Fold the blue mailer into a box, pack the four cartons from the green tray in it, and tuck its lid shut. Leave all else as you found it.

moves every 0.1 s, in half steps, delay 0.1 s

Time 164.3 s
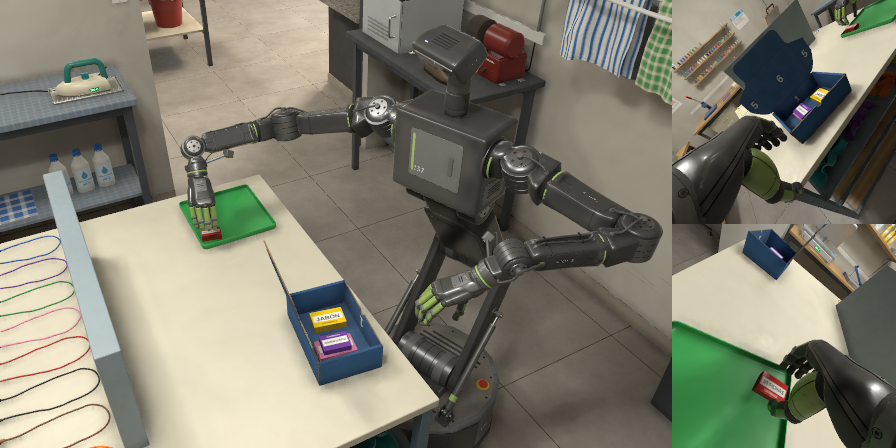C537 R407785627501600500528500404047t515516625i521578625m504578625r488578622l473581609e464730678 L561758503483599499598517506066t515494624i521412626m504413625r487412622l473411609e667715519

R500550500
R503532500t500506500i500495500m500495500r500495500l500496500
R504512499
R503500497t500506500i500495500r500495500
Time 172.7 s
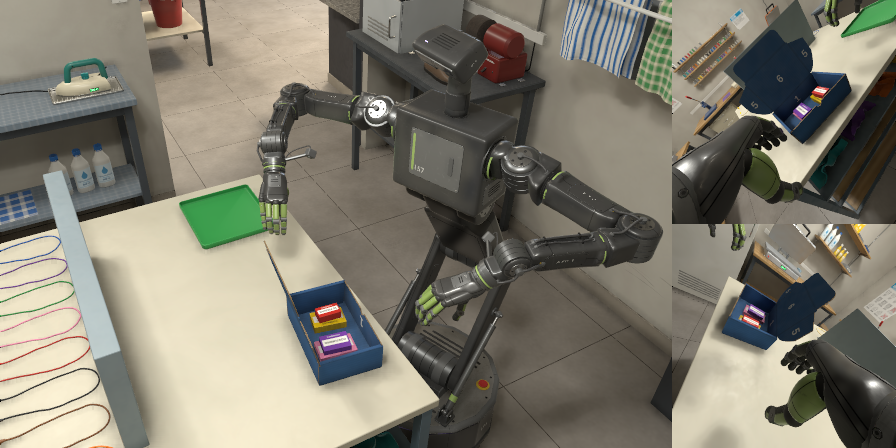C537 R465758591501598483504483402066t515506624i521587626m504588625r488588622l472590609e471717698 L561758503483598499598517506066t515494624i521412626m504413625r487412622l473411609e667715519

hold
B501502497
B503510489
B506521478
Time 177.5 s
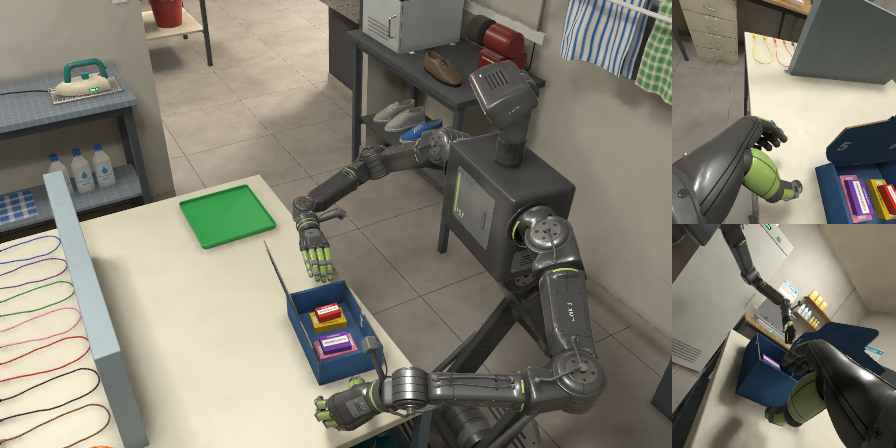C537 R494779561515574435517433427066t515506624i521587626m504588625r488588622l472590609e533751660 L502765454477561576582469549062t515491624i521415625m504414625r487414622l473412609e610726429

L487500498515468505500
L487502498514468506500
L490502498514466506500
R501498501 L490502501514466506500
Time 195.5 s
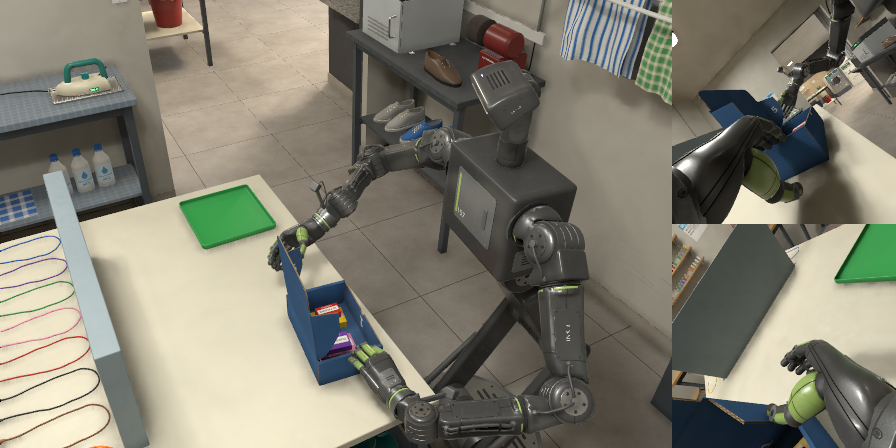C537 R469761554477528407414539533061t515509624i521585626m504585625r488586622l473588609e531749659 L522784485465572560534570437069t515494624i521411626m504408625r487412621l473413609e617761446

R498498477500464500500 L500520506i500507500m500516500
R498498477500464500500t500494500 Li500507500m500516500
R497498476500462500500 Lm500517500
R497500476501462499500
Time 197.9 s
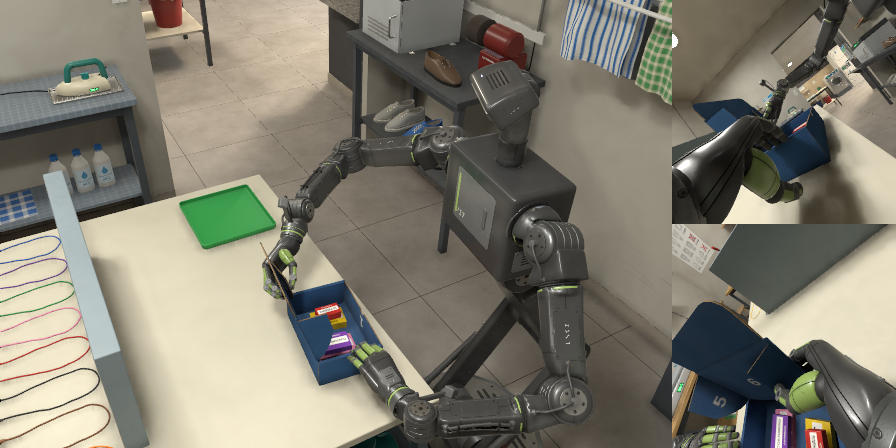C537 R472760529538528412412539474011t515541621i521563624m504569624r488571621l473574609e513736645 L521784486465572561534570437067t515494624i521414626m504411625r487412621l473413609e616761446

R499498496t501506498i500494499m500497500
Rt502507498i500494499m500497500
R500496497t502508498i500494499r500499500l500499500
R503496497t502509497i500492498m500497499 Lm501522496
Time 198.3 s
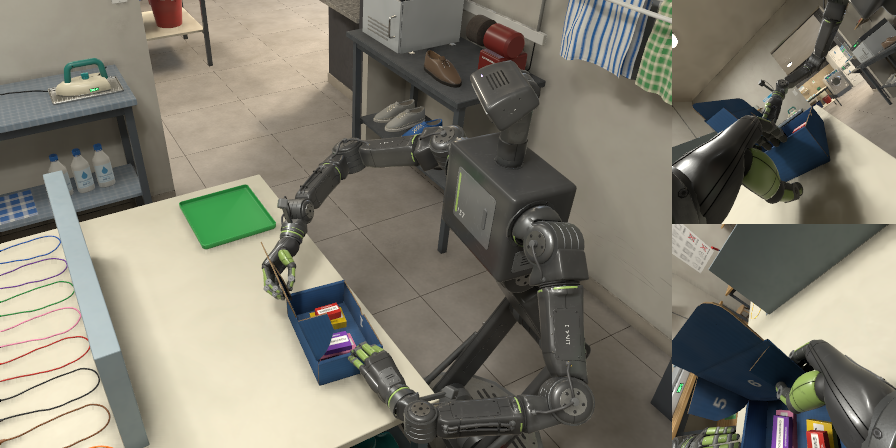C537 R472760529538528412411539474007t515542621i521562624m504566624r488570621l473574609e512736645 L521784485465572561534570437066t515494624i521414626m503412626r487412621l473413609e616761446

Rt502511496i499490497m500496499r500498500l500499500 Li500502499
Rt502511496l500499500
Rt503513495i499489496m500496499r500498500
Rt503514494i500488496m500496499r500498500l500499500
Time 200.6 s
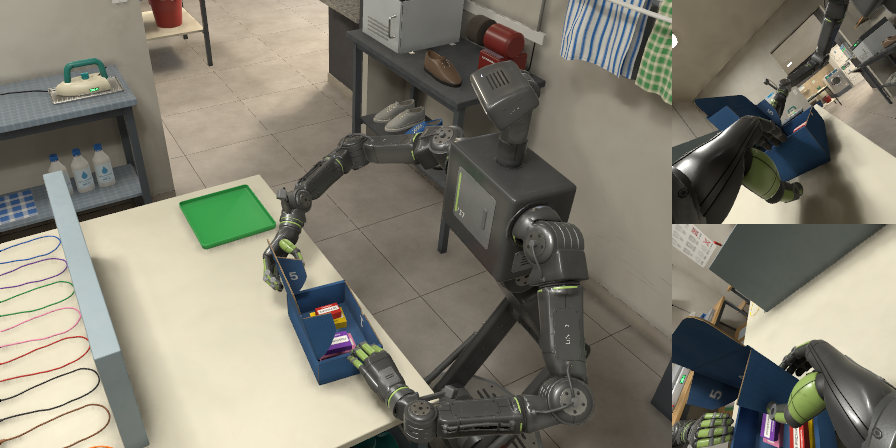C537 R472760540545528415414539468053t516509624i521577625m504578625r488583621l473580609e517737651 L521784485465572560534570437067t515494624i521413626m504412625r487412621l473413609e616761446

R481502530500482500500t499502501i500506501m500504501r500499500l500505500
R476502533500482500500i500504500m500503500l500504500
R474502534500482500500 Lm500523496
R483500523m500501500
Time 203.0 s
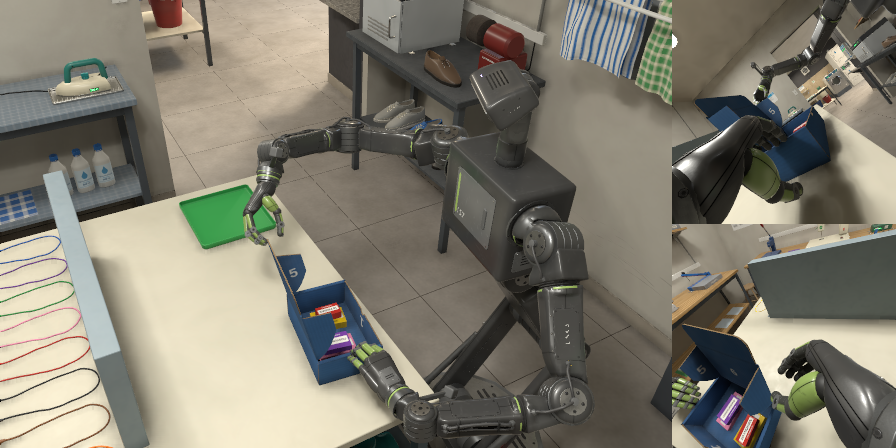C537 R462735552541572444413513453032t515524623i521570626m505572625r488572621l473574609e510721648 L521784486465572560534570437066t515494624i522413625m504412625r487412621l473413609e616761446

R497424455517504531500 Li500499500
R497428449518504532500i500499500m499500500r500498500l500497500
R506444435521506529500t500505499i500496499m500499499
R514460420523508525500t500502501i500499500m500498500
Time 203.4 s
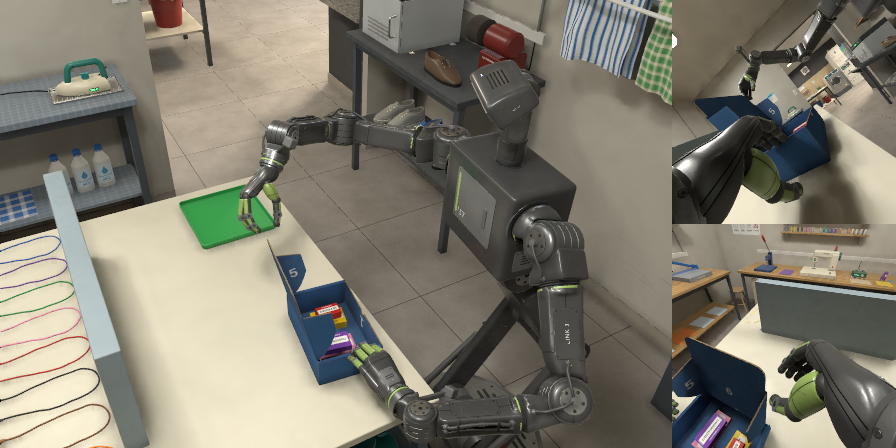C537 R461721541521586454410499457033t515523624i521570625m504571625r488570621l473572609e504710638 L521784486465572560534570437066t515494624i521413625m504412625r487412621l473413609e616761446

R521482406526510520500t500505499i500497499m500498499
R527496401526512517500t501510498i500494499m500496499e480452400
R526502412522510513500t500499500i500501500m500499500
R521502436516508509500m500501501 Lm500525496
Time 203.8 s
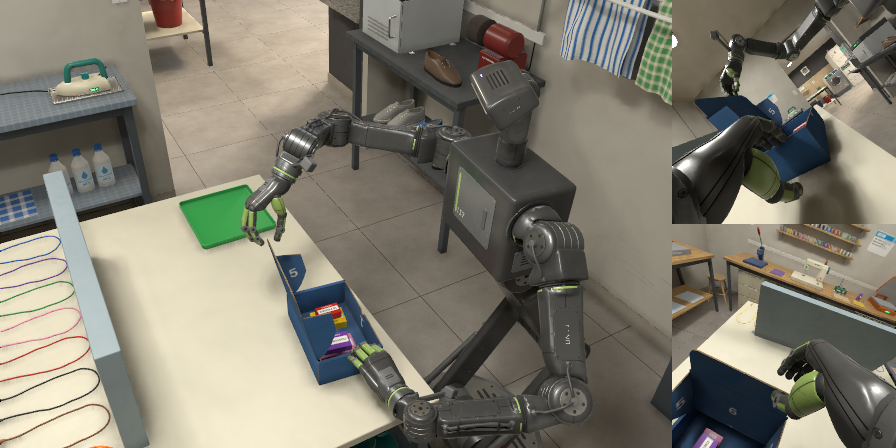C537 R465720522506595470407494463021t516531623i521565625m504568624r488570621l473572610e500700617 L521784485465572561534570437067t515494624i521413625m504412625r487412621l473413609e616761446

R510500467510504505500
hold
Lm500526495
hold
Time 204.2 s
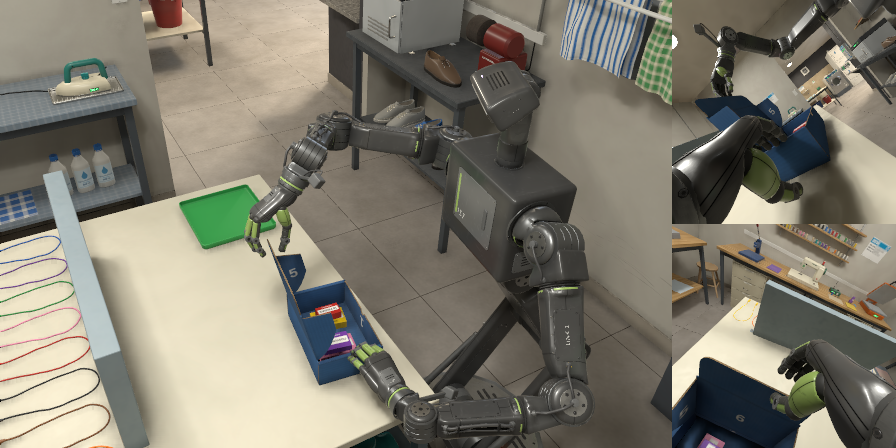C537 R467720517504597474407494465030t515525624i521569625m504570625r488570621l473572610e500699612 L521784485465572561534570437066t515494624i521413625m504412625r487412621l473413609e616761446

hold
Li500499500
R505508503499500501500t500503500i500499500m500499500r500497500l500498500
R512524505498500504500t501511498i500495499m500497499
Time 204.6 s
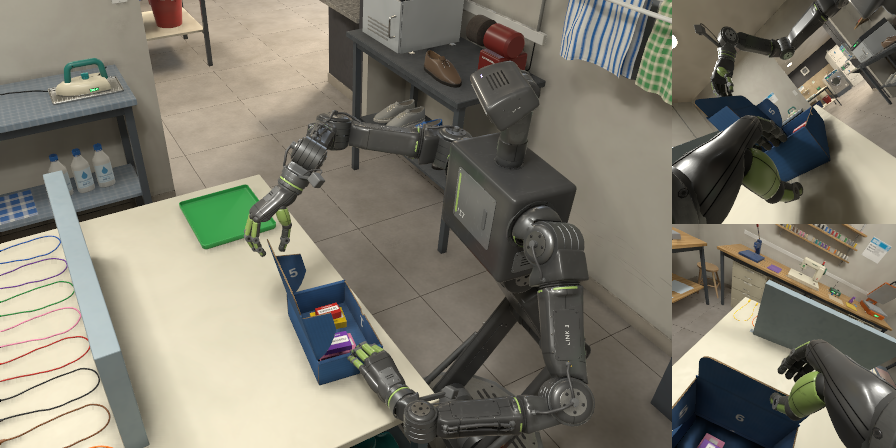C537 R467720517503596474407493465030t515525624i521569625m504569625r488569621l473571610e500699612 L521784485465572561534570437066t515494624i521413625m504412625r487412621l473413609e616761446

R515534505498500504500t500505500i500496500m500495500r500496500l500495500
R512534505i500496500m500495500r500497500
R507526505t499500501i500497501m500496500r500496500l500495500
R503520503t500502500i500496500m500496500r500496500l500496500
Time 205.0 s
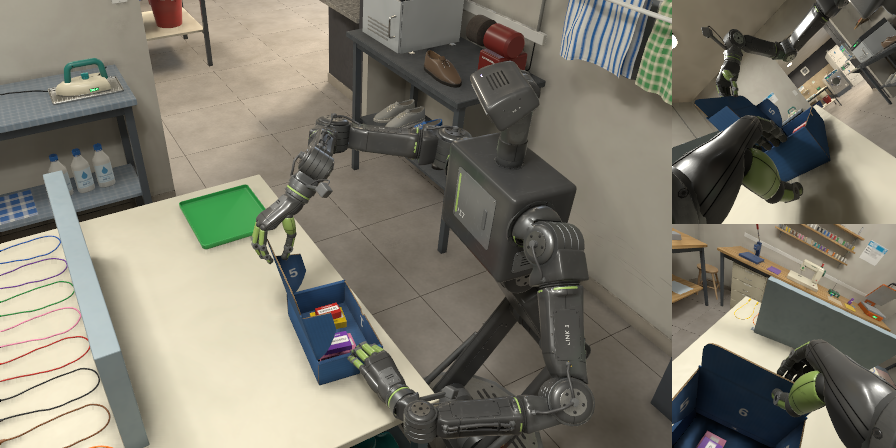C537 R469727518501596473407491465019t515530624i521564625m504564625r488565621l473566610e499703615 L521784485465572561534570437066t515494624i521413625m504412625r487412621l473413609e616761446

R501512501t500501500i500499500m500499500
Rt501511497i499494498m500496499
Rt500503499i500498499m500499499
Rt501510497i500494499m500497499r500495500l500496500
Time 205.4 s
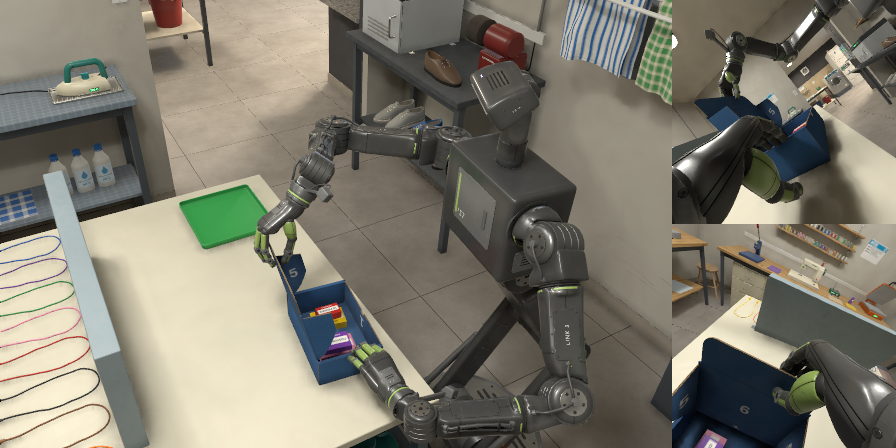C537 R470729518501596473407491465008t516537623i521559624m504560624r488562621l473563610e499704615 L521784485465572561534570437066t515494624i521413625m504412625r487412621l473413609e616761446

Rt499499502i500499501m500497501r500496500l500494500
Ri500499501r500496500l500494500
Rt499498502i500498501m500497501r500496500l500494500 Li500498500
Rt500503500i500496500m500495500r500496500l500495500
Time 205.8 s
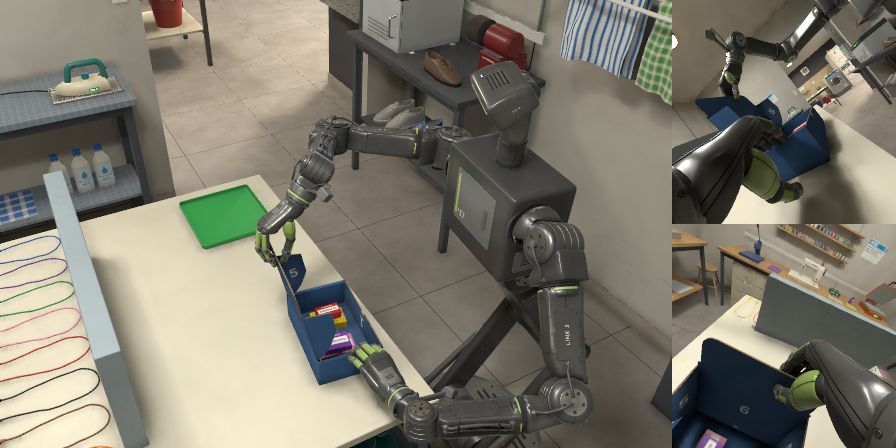C537 R470729518501596473407491465005t515537624i521557625m504557625r488556621l473556610e499704615 L521784485465572561534570437066t515494624i521413625m504412625r487412621l473413609e616761446

Rt500505500i500495500m500495500r500496500
Ri500495500m500495500r500496500
Rt500501500i500497500m500498500r500495500
Rt501513495i499494497m500497498l500498499
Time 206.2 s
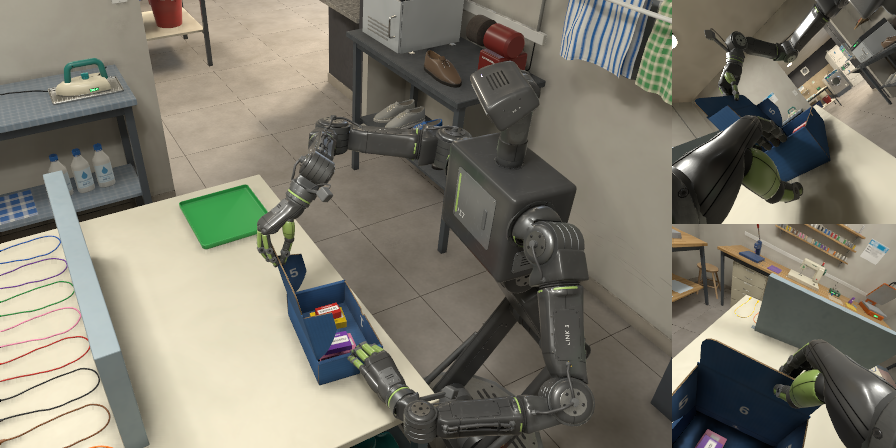C537 R470729518501596473407491465001t515538625i521554626m504553626r488552622l472554610e499704615 L521784485465572561534570437066t515494624i521413625m504412625r487412621l473413609e616761446

Rt503525488i499489494m501495496r500497499l500498499
Rt504533483i499485493m501493496r501496498l500498499
Rt504531484r501495498l501498499
Ri499485493m500492496 Lm501526496
Ri498484493
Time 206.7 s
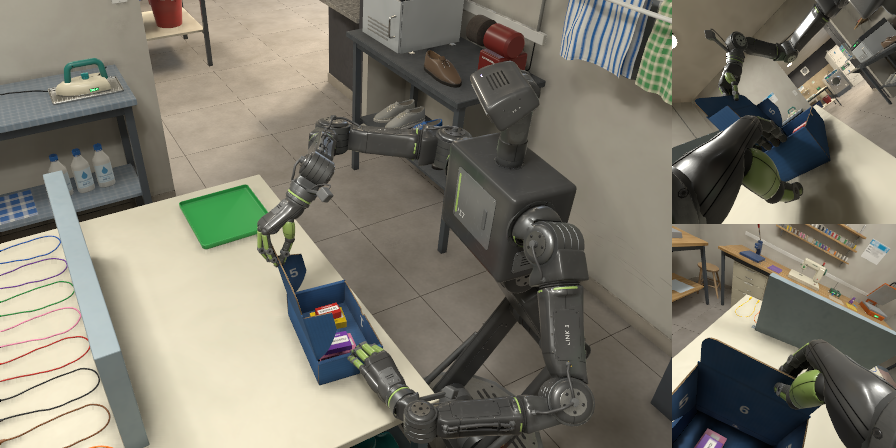C537 R470729518502596473407492464000t516541624i522553625m504553625r488552622l472554609e499704615 L521784485465572561534570437066t515494624i521413625m504412625r487412621l473413609e616761446

R501498501499502501500r501494497 Li501498501
R505498503495502512500
R512498505492500524500
R514498506488500529500
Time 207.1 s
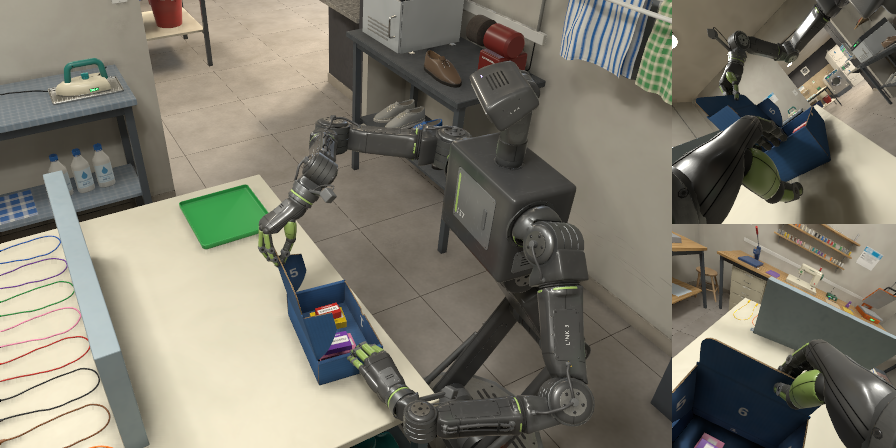C537 R470729519493595470408482465000t516540624i523553625m504552625r488551622l473554609e499705618 L521784485465572561534570437067t515494624i521411626m504412625r487412621l473413609e616761446

R514500506488500529500 Li500500499
R517502507488502532500e502516520 Li500501499
R517504507487502533500e502518520
R517506507485500535500e503524519 Le500502500
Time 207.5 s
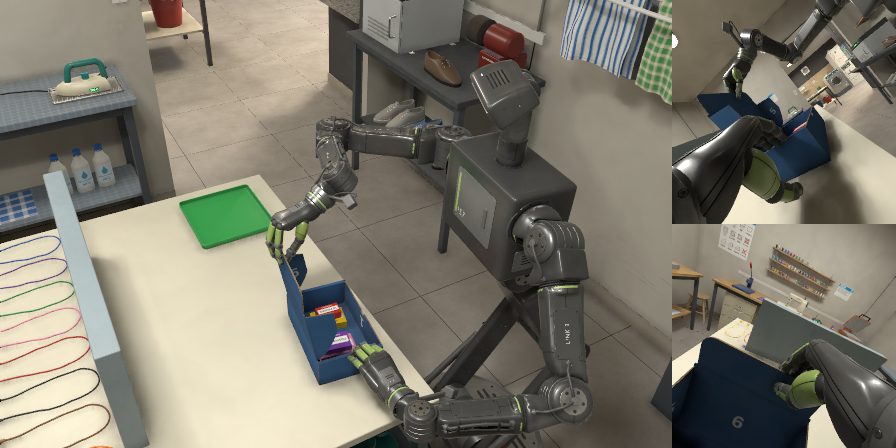C537 R473729520469586460417455468000t516540624i523554625m504552625r488551622l473554609e500709623 L521784485465572560534570437067t515494624i521412625m504413625r487412621l473413609e616760446

R517508507487500536500
R512510505488502532500i496483492m501493497l501497499
R508514503488502529500
R505516503488502529500 Li499501500m501525496
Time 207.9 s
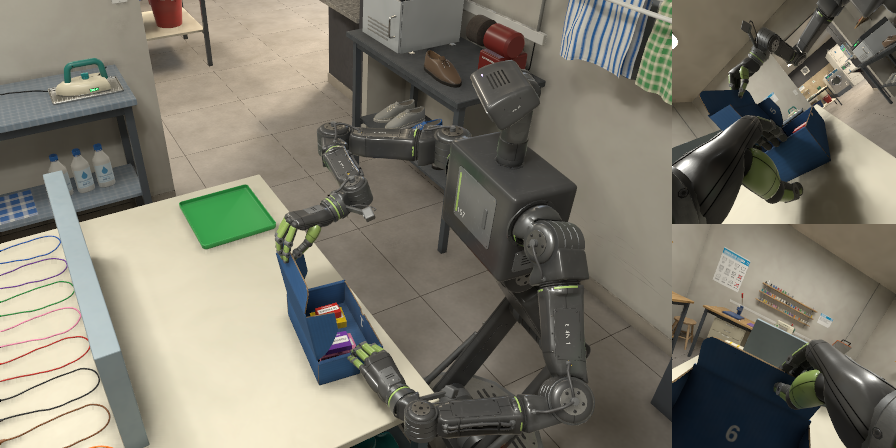C537 R476729521452574453428436472000t516541624i522554625m504552625r488551622l473554609e501715626 L521784486465572560534570437067t515494624i521412625m504413625r487412621l473413609e616761446

R504518502488502529500
R497518500489502526500e504532499
R490520498492502524500
R488522495492502521500t503529486l502497499 Lm500524496
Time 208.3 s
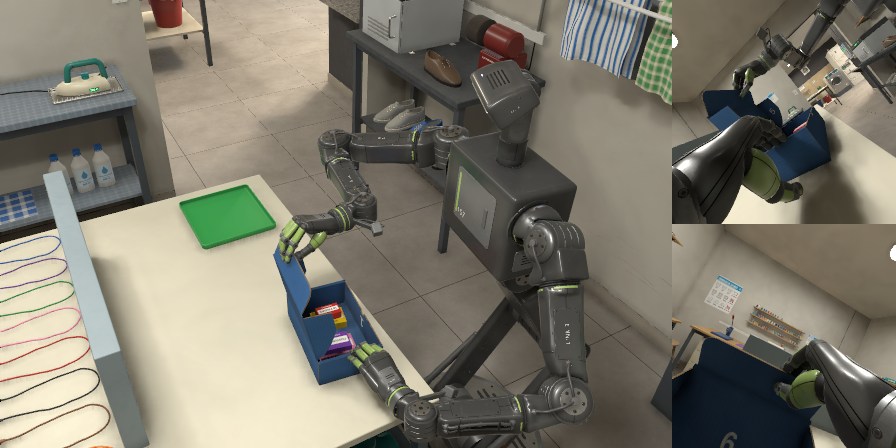C537 R475731521437558448445420478000t516541624i521554625m505552625r488552622l472554609e502721627 L521784485465572560534570437066t515494624i521413625m504413625r487412621l473413609e616761446

R485524495490502522500
R469534490489502526500
R451548482487502530500e507548481 Li501501500
R444562480487502530500e507548472
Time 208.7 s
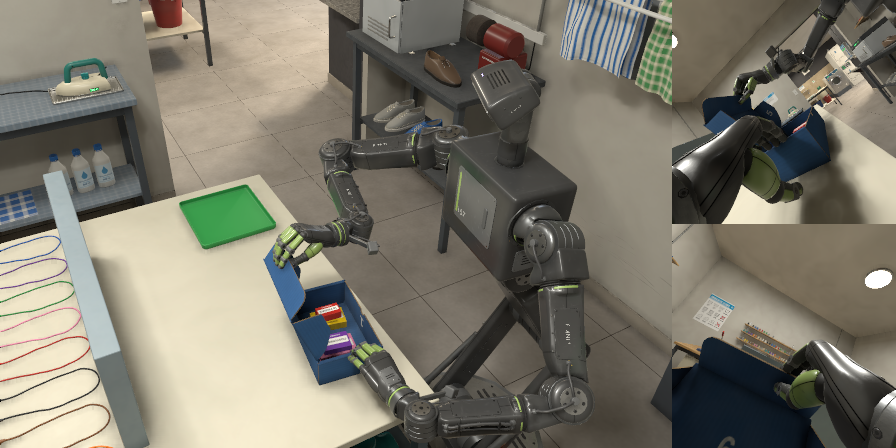C537 R469736518428542445460410484000t516541624i521554625m505553625r488552622l473555609e503730625 L521784486465572560534570437066t515494624i521413625m504413625r487412621l473413609e616761446

R449568482489502526500
R456572483490502525500
R464568487490500522500
R481538493497500505500 Li500500501
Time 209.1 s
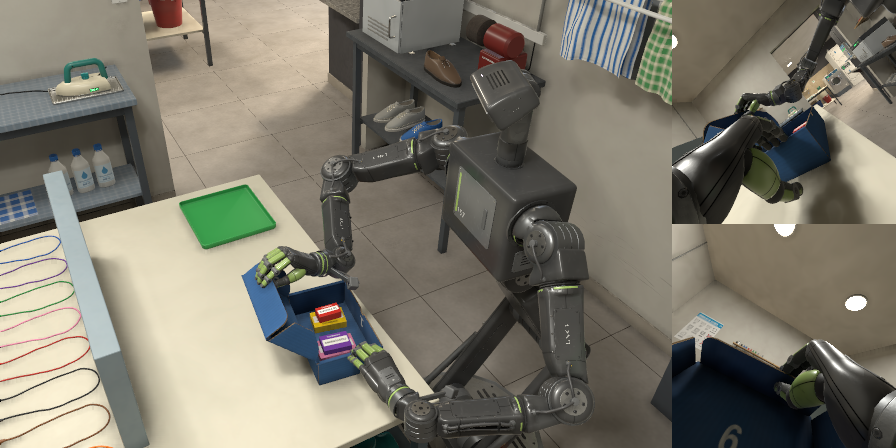C537 R460748515422522442479403491000t516541624i521554625m505553626r488552622l473554609e505740618 L521784485465572560534570437066t515494624i521413625m504413625r487412621l473413609e616761446

R496504498504502486500
R504486502507502478500t503528486m500492496r501493496l501499499e492476512
R504482502508502476500
R505480503508502476500 Lm501523496
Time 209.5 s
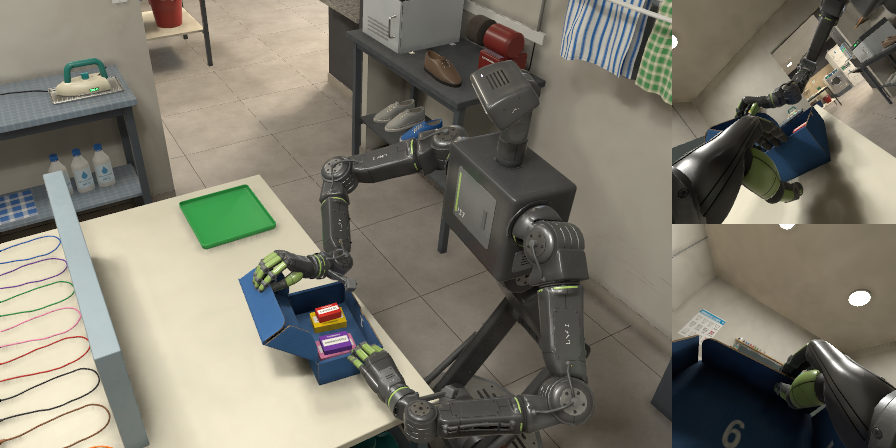C537 R460746515425534444468406487000t515541624i521553625m504553625r488552622l473554609e504736620 L521784485465572560534570437066t515494624i521413626m504413625r487412621l473413609e616761446

R508480503508500476500l500499500
R510480505508500476500 Li500500499
R510478505507502475500t502522490i499487494m501494496r501495498l500501500
R510478505509502474500t501508497i499496498m500498499r500498499l501500500
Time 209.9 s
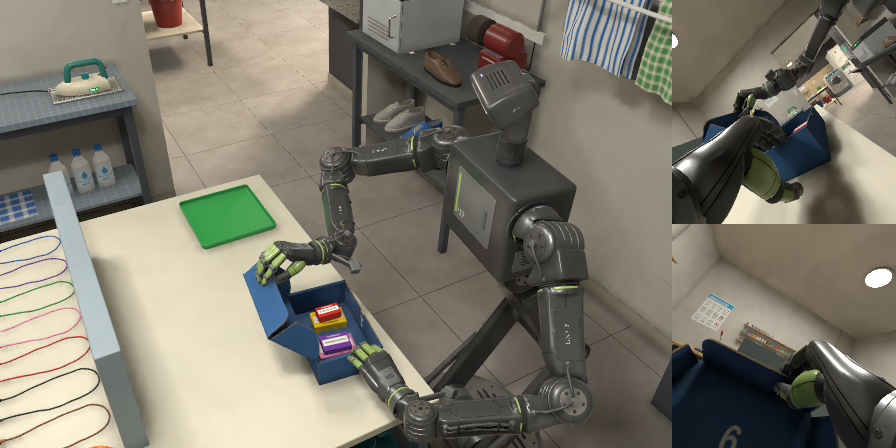C537 R463742516433551446450415481000t515541624i522553625m504553625r488553622l473555609e503731623 L521784485465572560534570437066t515494624i521413625m505413625r487412621l473413609e616761446

R510480505510502472500t500499500i500501500m500501500r500501500l500501500e490456504 Lm500523496
R510478505511500474500t500497500i500504500m500503500r500503500l500503500e491456502
R512478505511500474500t500496500i500505500m500505500r500504500l500505500e493458501
R522472510510500472500t500483500i500517500m500519501r500516500l500516500
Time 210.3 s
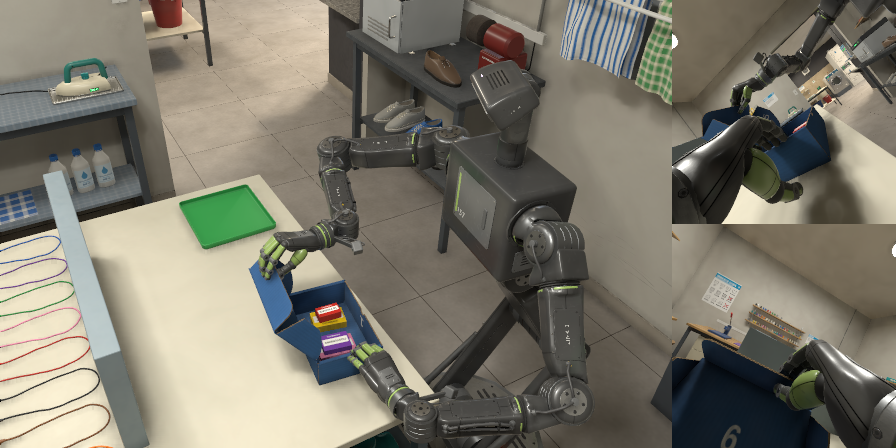C537 R466738517443566451437427475004t515538624i521557625m504556625r488556622l473557609e501722624 L521784485465572560534570437066t515494624i521413625m504413625r487412621l473413609e616761446

R528468513510502472500t500473500i499522500m500527500r500526500l499521501
R521478508507500481500t500464500i500529501m500530500r500531500l497531499
R508494503505500490500t500471500i500527500m500527499r500524501l498526497 Lm500523496
R500502500506502495500i500519500r500517500l501517496
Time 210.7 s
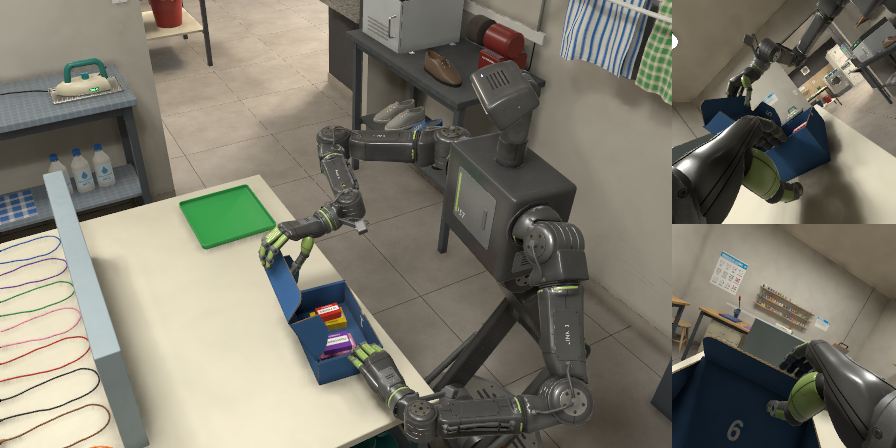C537 R470735519453576455427438472071t515503625i521588626m504589626r488588622l470589609e500716624 L521784485465572560534570437066t515494624i521413625m504413625r487412621l473413609e616761446

R499502499506502495500i500511499r500511499 Li499501501
R496504498509502492500l502503499
R496506498511502488500t500499500
R496506496514504485500l500502499
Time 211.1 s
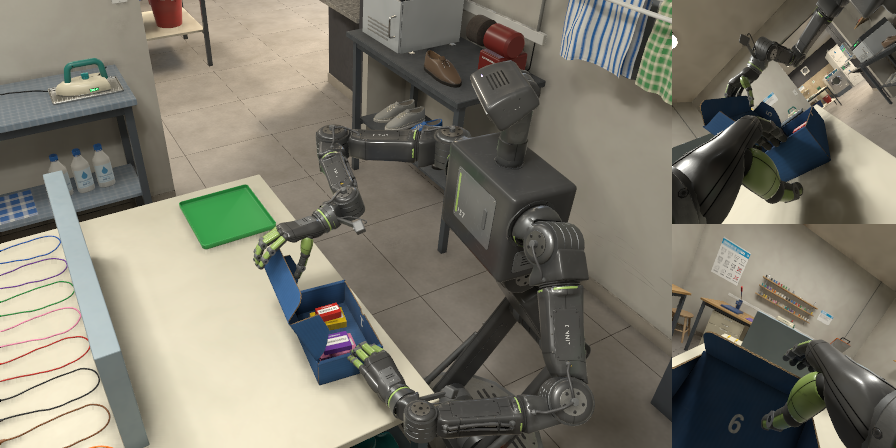C537 R470736518459583462422446469088t515495624i521598625m504598625r487598622l473597606e500713622 L521784485465572560534570437066t515494624i520413626m504413625r487412621l473413609e616761446

R495508497518504484500
R493508495521506481500e494472473
R493510495521506479500l499503499e496470469 Li501500499e499498501
R493510495520506480500e498476467
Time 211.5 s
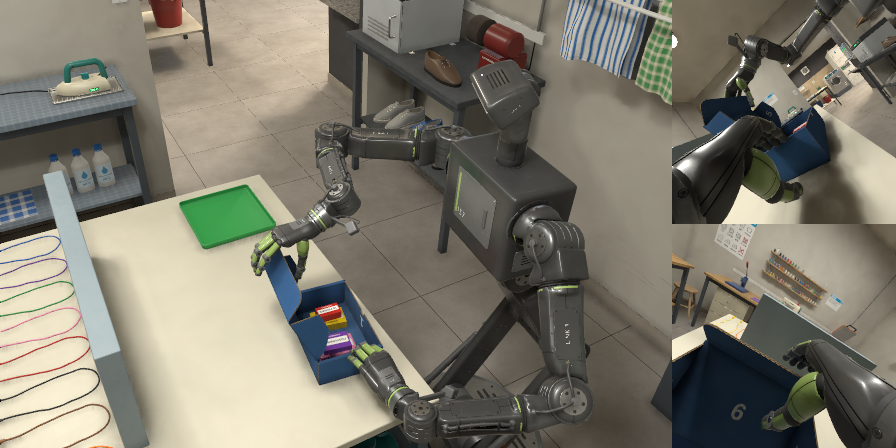C537 R469738518468591475415461466088t515495624i521599625m504598625r487598622l473595607e499708616 L521784485465572560534570437066t515494624i520413626m504413625r487412621l473413609e616761446

R493514495520504480500e499482466 Lm500522496
R493508495520504480500
R496510496519504483500
R495504497515504487500 Lm500523497
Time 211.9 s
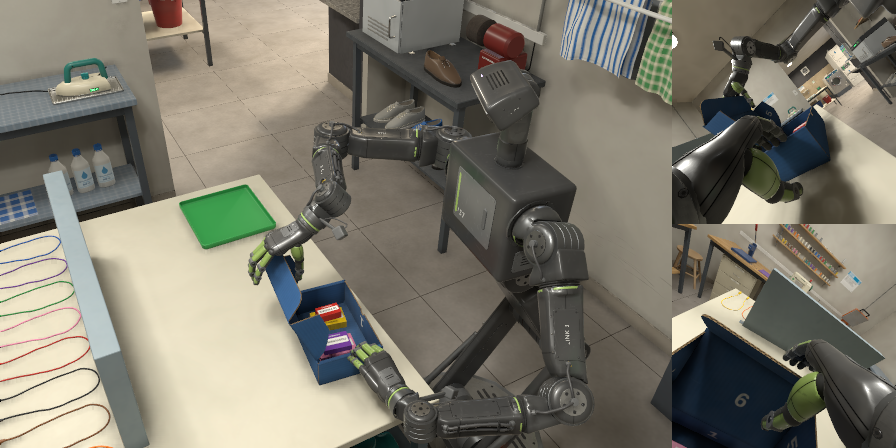C537 R468741517482598490409479464088t515495624i521599625m504598625r487598622l472599605e499704609 L521784485465572560534570437067t515494624i521413625m504412625r487412621l473413609e616761446

R496508498512504489500 Li500501501
R497504500506502495500
hold
hold
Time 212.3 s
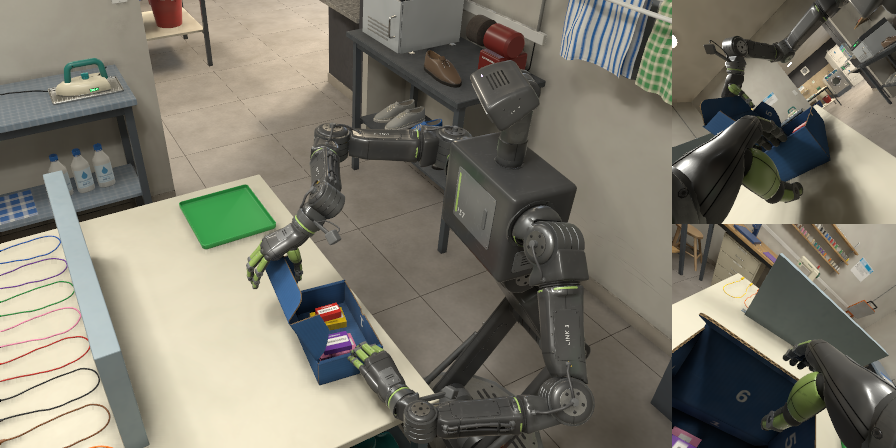C537 R468743517487599495407486465088t515495624i521599625m504598625r487598622l472599605e499704606 L521784485465572561534570437067t515494624i521412626m504412625r487412621l473413609e616761446

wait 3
R500498503 Lm501524497
Li500501500
R500498503
hold
hold
R515504508503500492500
R528510513505500485500
R529516512505500482500 Lm500525496
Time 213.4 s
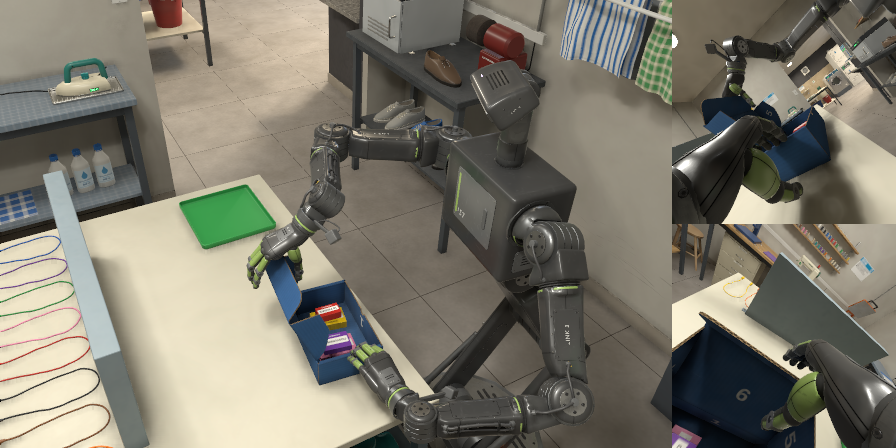C537 R471744518492600497407492465088t515495624i521599625m504598625r487598622l472599605e499704606 L521784485465572560534570437067t515494624i521413626m505412625r487412621l473413609e616761446

R529518512507500483500 Li500501499
R547504520
R567486526502500496500e500488518
R572482529i500499500e502480520 Lm499525496
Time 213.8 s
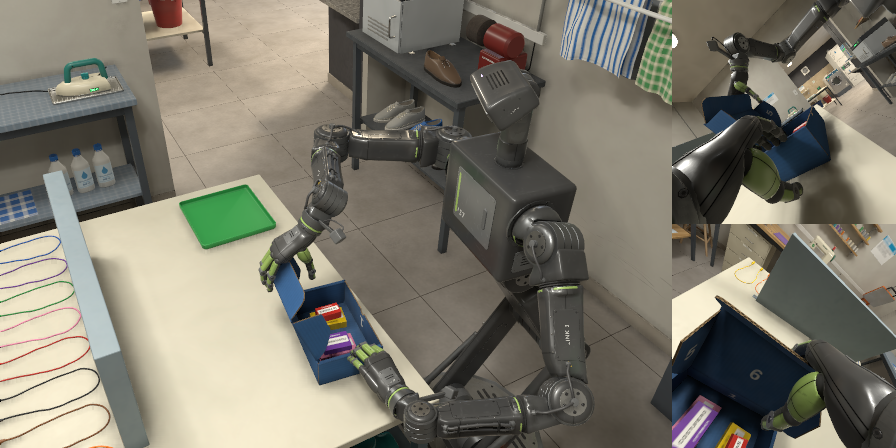C537 R479745521500600500407500464089t515495624i521599625m504598625r487598622l472599605e499704608 L521784485465572561534570437066t515494624i521413625m505412625r487412621l473413609e616761446

R568488528e501490516
R564496526e501496510 Li500500501
R562502525
R561510523
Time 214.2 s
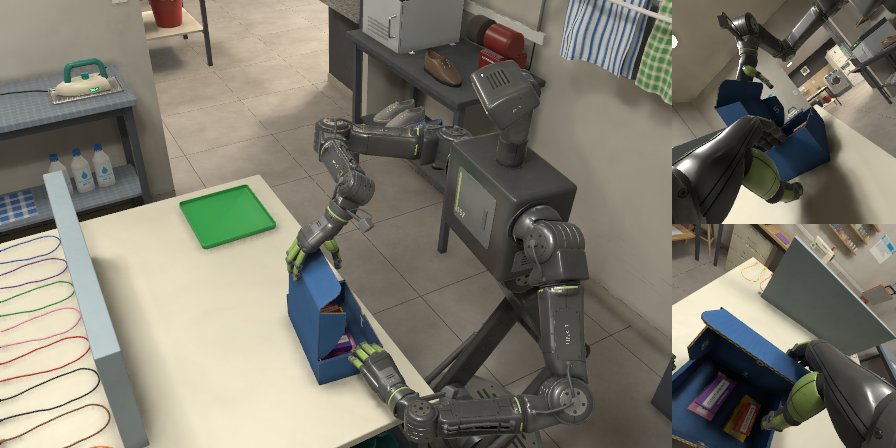C537 R494744527500600500406500465089t515495624i521599625m504599625r487599621l472599605e499702611 L521784486465572561534570437066t515494624i521413625m503412625r487412621l473413609e616761446

R561518523
R554530521503500495500 Lm501525496
R542540516505500488500
R510556505508500479500i499498501
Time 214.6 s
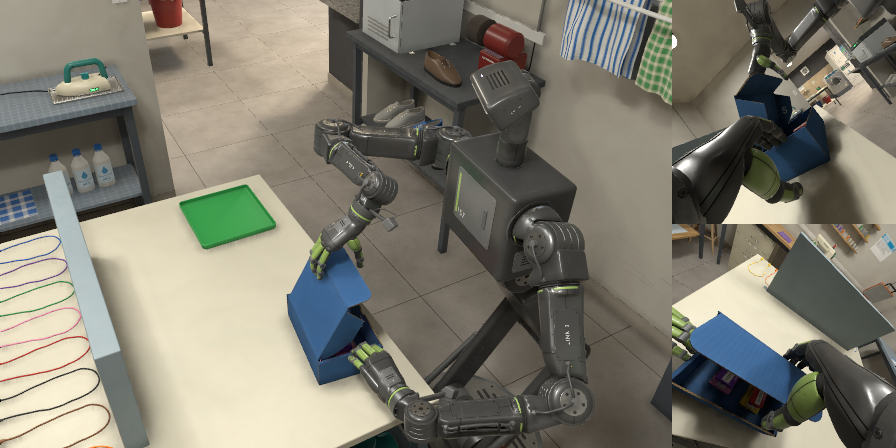C537 R507750532503600501406504465089t515495624i521599625m504599625r487599621l472599605e499705611 L521784485465572561534570437066t515494624i521413625m504412625r487412621l473413609e616761446

R482568495508500476500e499534501
R479556495503500492500
R489544499497500508500t500509502m500496501 Li500499500
R494534500493500517500t500508502m500498501r500495500l500496502
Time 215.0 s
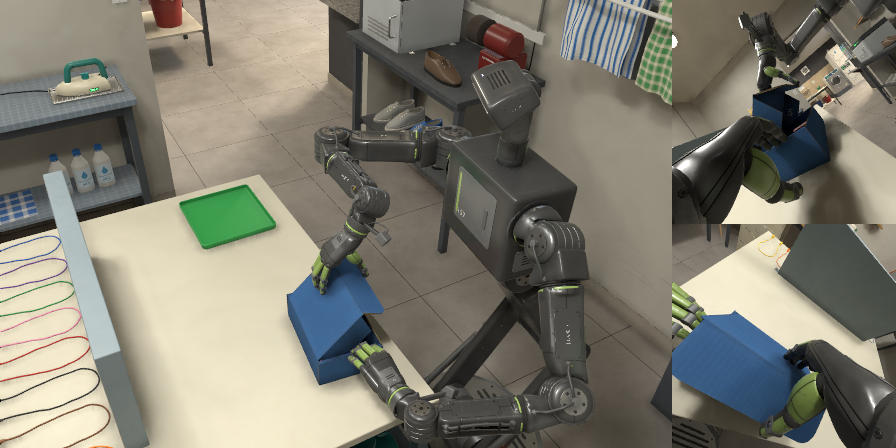C537 R505760531510599504407511465093t515491623i520599626m504599625r487599621l472599605e499711611 L521784485465572560534570437066t515494624i521413625m504412625r487412621l473413609e616761446

R496530501492500521500t500511502i501496500m500498500 Lm501525495
R489540499492500524500t500510502i501496501 Li499499500
R483548496490500525500t500508502i501497501
R490542498492500524500t499505501i500500501m500501500
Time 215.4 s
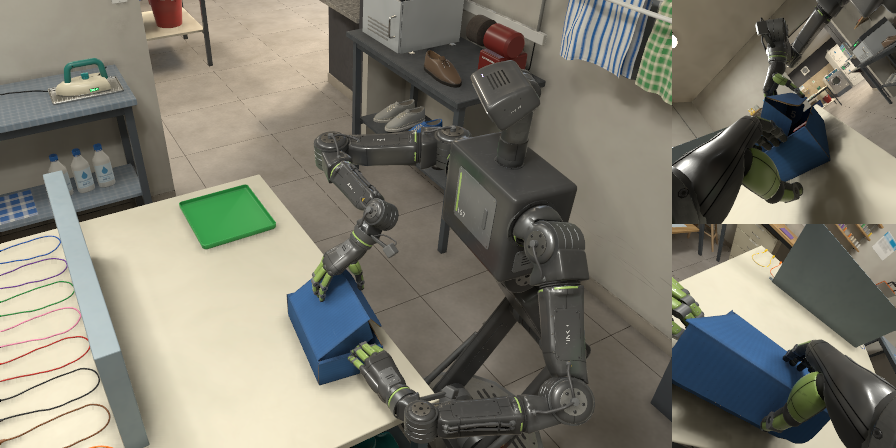C537 R503769530491600497407490465088t515494624i521597626m504597625r488594621l472595607e499717611 L521784485465572560534570437066t515494624i521413625m504412625r487412621l473413609e616761446

R500530503492500521500t499503501e502518493
R504518504t499504501
R507510505t500504501i500498500m500499500 Li500499500
R510506505t500502500i500498500m500499500
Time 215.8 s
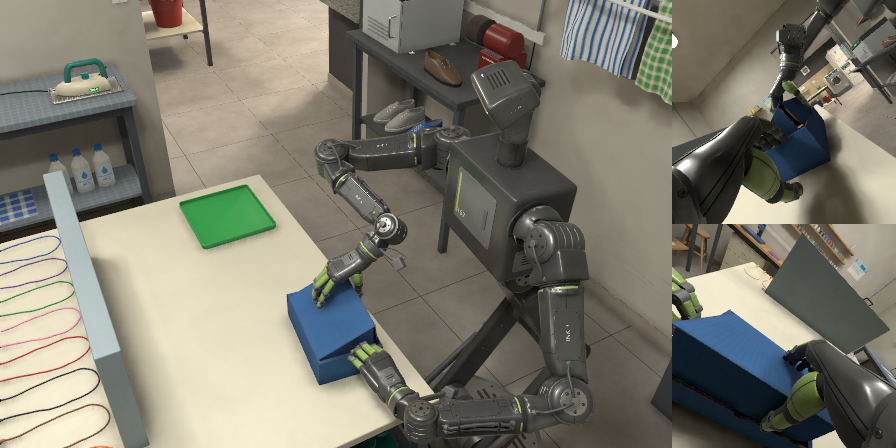C537 R504772531481598493408480465091t515493624i521600626m504599625r488594621l472595607e499719610 L521784485465572560534570437066t515494624i521413625m504412625r487412621l473413609e616761446

R511504506t500499500i500501500m500501500r500502500l500502499
R515506508t500495499m500502500r500503500l500504498
R519508510t500494498i500501500m500505500r500507500l500508496 L504522504
R518516508499500501500t500496499i500501500m500503501r500506500l500509495 L504514504
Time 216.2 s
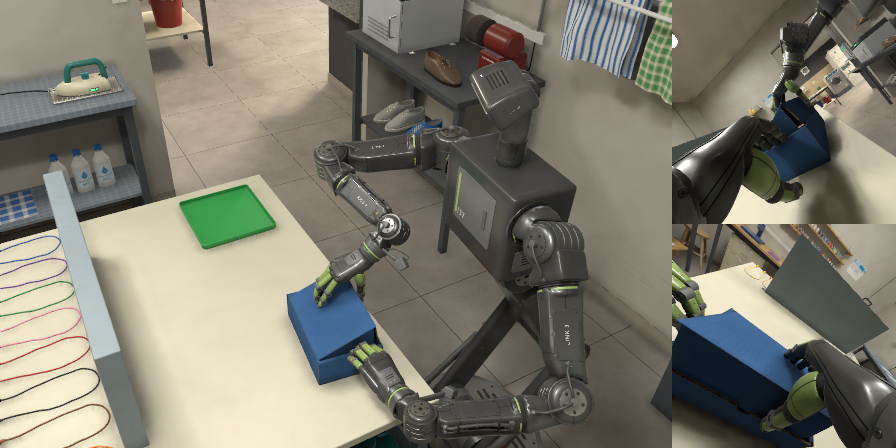C537 R506773532481598493408480465096t515491624i521604625m504604624r487599621l472595607e499720610 L521784485465572561534570437066t515494624i521413625m505412625r487412621l473413609e616761446

R517522507498500504500m500502501r500505500l500507497 L504504504m500525495
R514530506498500507500i500499500m500499501r500505500l500504498 L503492503e501484486
R511534506498500507500m500497501r500505500 L503482500
R508530503498500504500i499497501m500496501r500502500 L503466500m500497501
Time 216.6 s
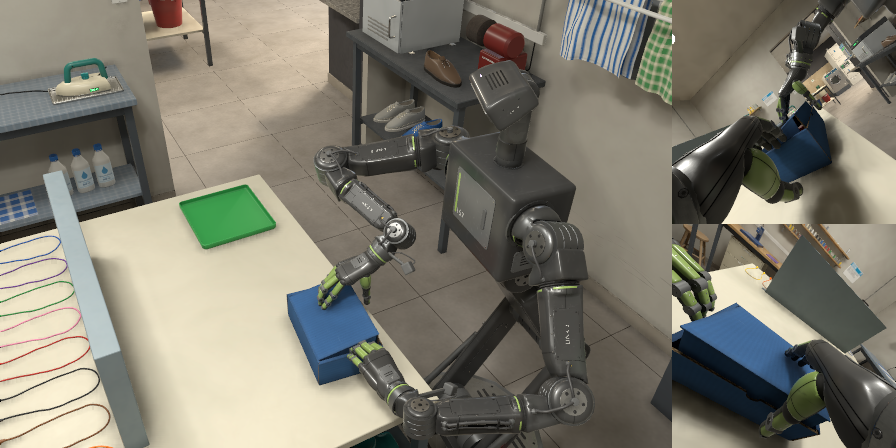C537 R508778533477597492409476466096t515488623i521607624m504610625r487607621l472603603e500725608 L521783486467574559536568436056t515494624i521412625m504433621r487412621l473413609e617759444

R504522502m500495502r500499501 L503460503i500501500m500484504
R503516503m500493502e502502496 L503464503m500482504
R500512503i500498501m501492502 L500470503m500485502
R499492501m501489502r500499500 L497478500
